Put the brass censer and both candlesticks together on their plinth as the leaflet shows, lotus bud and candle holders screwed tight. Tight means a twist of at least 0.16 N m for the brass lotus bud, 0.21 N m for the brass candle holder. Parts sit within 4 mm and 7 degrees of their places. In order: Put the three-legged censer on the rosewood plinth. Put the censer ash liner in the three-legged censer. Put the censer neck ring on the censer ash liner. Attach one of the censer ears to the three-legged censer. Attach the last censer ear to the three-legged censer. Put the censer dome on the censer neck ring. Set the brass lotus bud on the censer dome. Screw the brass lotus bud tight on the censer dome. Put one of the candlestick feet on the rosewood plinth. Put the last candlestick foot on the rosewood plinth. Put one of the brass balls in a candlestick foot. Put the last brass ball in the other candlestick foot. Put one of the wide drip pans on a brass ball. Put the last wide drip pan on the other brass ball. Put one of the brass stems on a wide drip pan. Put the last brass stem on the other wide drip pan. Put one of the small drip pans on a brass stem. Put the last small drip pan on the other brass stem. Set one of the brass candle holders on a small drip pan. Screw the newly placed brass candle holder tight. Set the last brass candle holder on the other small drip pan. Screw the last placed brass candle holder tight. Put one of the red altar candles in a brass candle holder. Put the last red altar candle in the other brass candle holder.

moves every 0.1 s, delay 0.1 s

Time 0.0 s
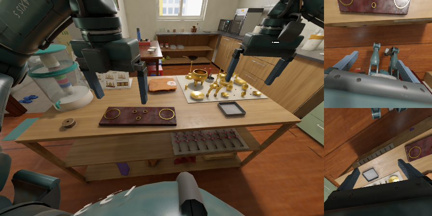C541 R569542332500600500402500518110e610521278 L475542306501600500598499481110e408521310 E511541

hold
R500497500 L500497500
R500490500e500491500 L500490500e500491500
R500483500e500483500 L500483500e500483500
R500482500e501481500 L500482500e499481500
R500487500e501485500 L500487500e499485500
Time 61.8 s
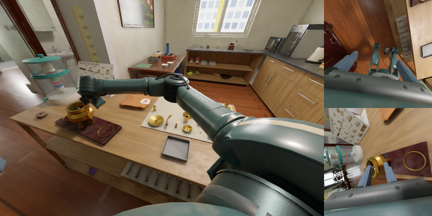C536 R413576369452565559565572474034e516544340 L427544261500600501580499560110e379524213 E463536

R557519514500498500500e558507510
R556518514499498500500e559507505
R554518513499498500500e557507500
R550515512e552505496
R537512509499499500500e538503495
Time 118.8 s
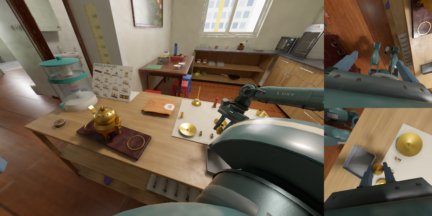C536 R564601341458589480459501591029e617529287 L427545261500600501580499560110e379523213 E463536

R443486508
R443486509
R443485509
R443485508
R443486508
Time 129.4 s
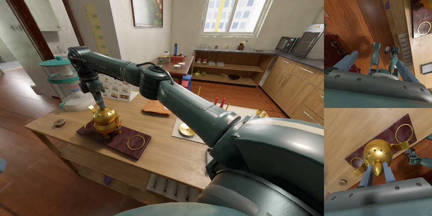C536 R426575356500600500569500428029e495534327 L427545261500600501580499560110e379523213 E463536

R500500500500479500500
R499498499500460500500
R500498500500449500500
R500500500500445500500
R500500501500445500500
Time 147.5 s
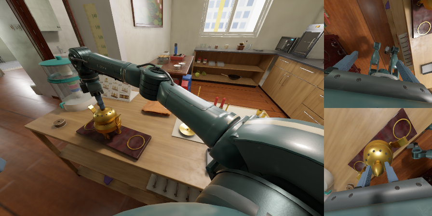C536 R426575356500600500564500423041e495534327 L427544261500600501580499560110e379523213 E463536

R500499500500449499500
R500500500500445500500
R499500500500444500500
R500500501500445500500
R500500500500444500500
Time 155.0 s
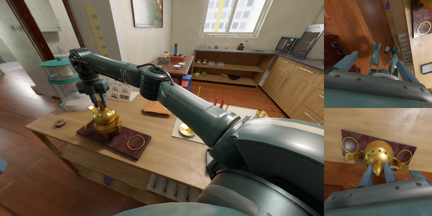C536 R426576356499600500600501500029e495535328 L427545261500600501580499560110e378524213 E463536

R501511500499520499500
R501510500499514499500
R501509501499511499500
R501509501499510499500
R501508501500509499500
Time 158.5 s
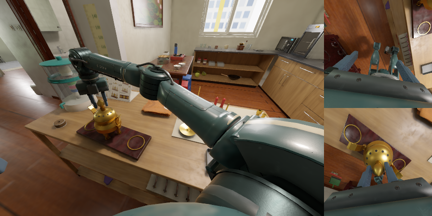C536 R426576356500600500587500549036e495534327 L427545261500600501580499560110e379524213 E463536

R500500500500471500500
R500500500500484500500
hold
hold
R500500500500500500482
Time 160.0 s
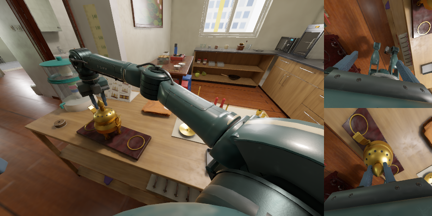C536 R426576356500600500574500567030e495534328 L427545261500600501580499560110e378524213 E463536

R500510500499520499500
R500509500499514499500
R500509501500512500500
R501509501500511500500
R501509501499511499500
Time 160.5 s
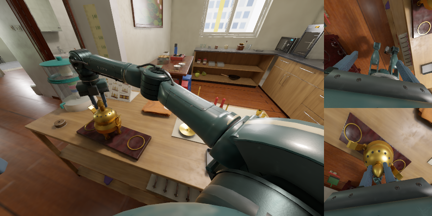C536 R426577356499600501591500542029e495535328 L427545261500600501580499560110e378524213 E463536

R500509501499511499500
R500508501499511499500
R500508501500510500500
R500508501500510500500
R501508500499510500500
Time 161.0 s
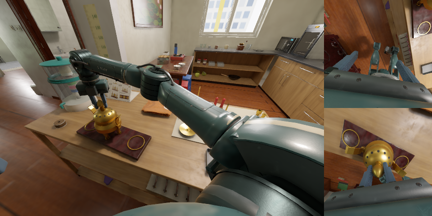C536 R426577356499600501597500525030e495535328 L427545261500600501580499560110e378524213 E463536

R501508500499510499500
R501508501499510499500
R500508501500513499500e499508499
R500507501500515499500
R500507501499510500500
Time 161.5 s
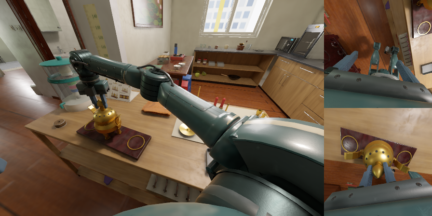C536 R426577356500600500600500505030e495535328 L427545261500600501580499560110e379523213 E463536

hold
hold
R500500501
R500494502500498499515
R501493501500485500507
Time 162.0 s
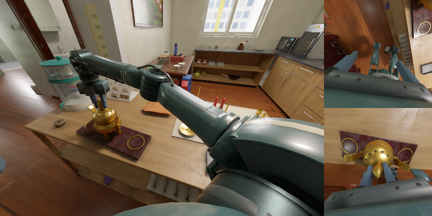C536 R426577356500600499600500500029e495535328 L427544261500600501580499560110e379523213 E463536

R501495499500470500500
R500500500500458500500
R499501500500452500500
R500500500500456500500
R500500500500464500500
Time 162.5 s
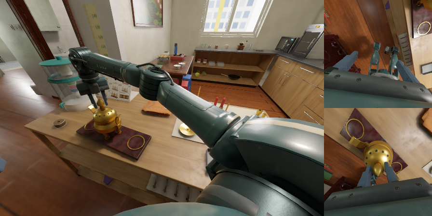C536 R426575356500600500577500563036e494534327 L427544261500600501580499560110e379523213 E463536

R500500500500479500500
hold
hold
R500500500500500500482
R499501500500501500500
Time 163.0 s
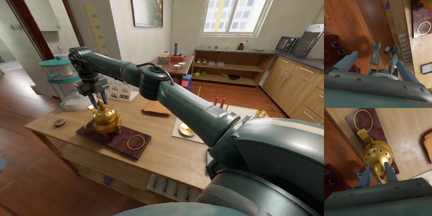C536 R426575356500600500558500581036e494534327 L427544261500600501580499560110e379523213 E463536

R499502500500504500500
R499504500500508500500
R500507500500512500500
R500510500500516500500
R501511500500521499500
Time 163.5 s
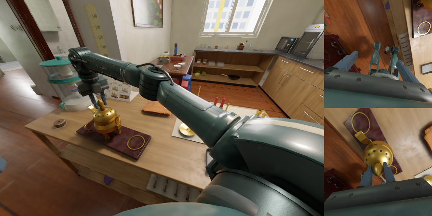C536 R426576356499600500571500570030e494534328 L427544261500600501580499560110e379523213 E463536

R501511500499524499500
R500510500499520499500
R500509501500515499500
R500509501500512499500
R500509501500511500500
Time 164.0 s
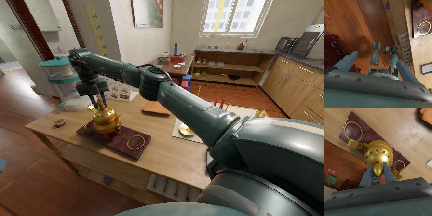C536 R426576356500600500589500546029e494535328 L427544261500600501580499560110e379523213 E463536

R500509501499511500500
R500509501499511499500
R500509501500511499500
R500509501500511499500
R501509501500510499500
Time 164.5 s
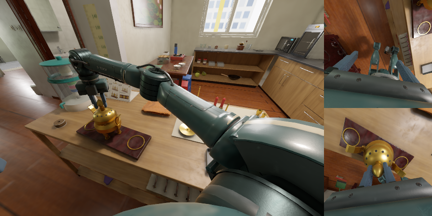C536 R426576356499600500596501529029e494535328 L427544261500600501580499560110e379523213 E463536

R501508501500510499500
R500508501500510499500
R500508501500511499500
R500508501500513499500
R501507501499515499500
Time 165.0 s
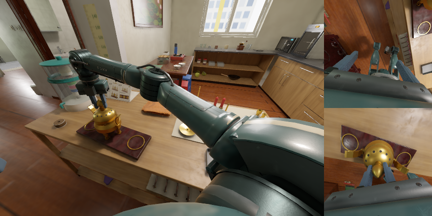C536 R426577356500600500599500511029e495535328 L427544261500600501580499560110e379523213 E463536

R501507501499510500500
R500507501500504500500
hold
hold
R500505501499501499515
R500503501499501499513
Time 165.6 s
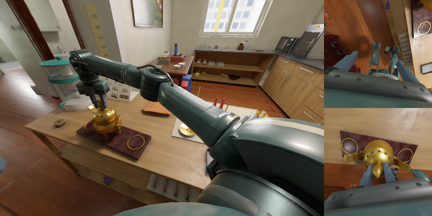C536 R426577356500600500600500500029e495535328 L427544261500600501580499560110e379523213 E463536

R500502501500501500500
hold
hold
hold
R500500500
hold
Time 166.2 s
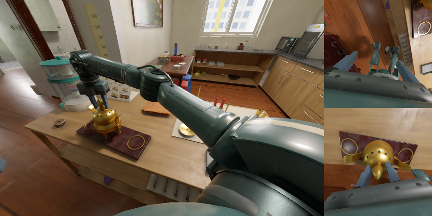C536 R426578356500600500600500499042e495536328 L427544261500600501580499560110e379523213 E463536

hold
R500492500
R500483500
R501475500
R503469500
R511464502502500500500
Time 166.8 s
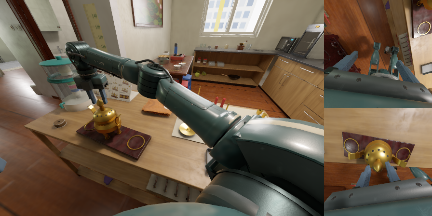C536 R426569356500600500600500499042e494532326 L427544261500600501580499560110e379523213 E463536

R521463504504500500494
R534475506504500500500
R543490507504499500500e551495530
R550500509504499500500e561493527
R555506509504500500500e562498522
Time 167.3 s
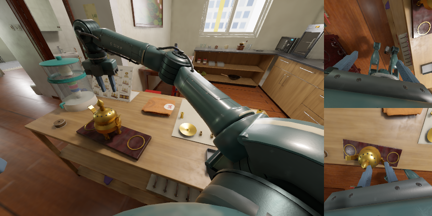C536 R443556359499600508600501500036e510525335 L427545261500600501580499560110e379524213 E463536

R559509508504500499500e562505517
R559510509504499499500
R558510509503499499500
R558510509503499500500
R558510509504500500500
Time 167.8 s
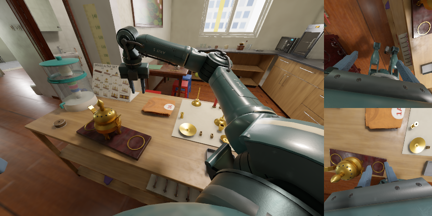C536 R475561365499599517600500501036e544527344 L427545261500600501580499560110e379524213 E463536

R558509509504500499500
R558509509504499499500
R557509509504499500500
R557509509504500500500
R558509509504500499500
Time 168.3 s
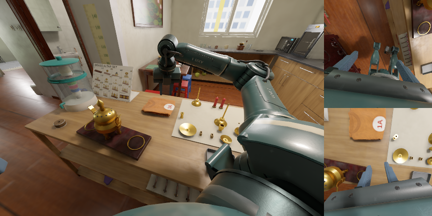C536 R507566370499597525600501502036e575534338 L427545261500600501580499560110e379524213 E463536

R557509509504499499500
R557509509504499500500
R558508509504500500500
R557508509505500500500
R557508509505499500500
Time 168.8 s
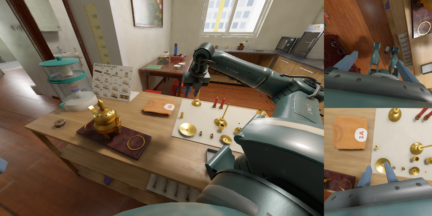C536 R539570376499594533600501503036e599541321 L427545261500600501580499560110e379524213 E463536

R557508509504499500500
R557508509504500500500e520510464
R556508508504500500500e517512467
R557508509505500500500
R558509509505500499500
